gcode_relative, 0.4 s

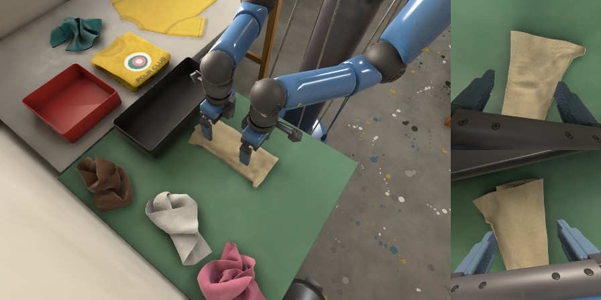R 428 -113 855, 0 1 -100, -100 0 0, 94. L 427 18 855, 1 0 -100, 100 0 1, 94. Base. Camera 763 158 1503, -38 -28 -88, -60 80 1

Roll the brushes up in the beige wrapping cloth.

T1 G91 G1 X-1.4 Y0.8 Z-6.1 A0.0 B0.0 C0.0 S89.7
T2 G91 G1 X-1.7 Y-0.2 Z-5.6 A0.0 B0.0 C0.0 S90.0
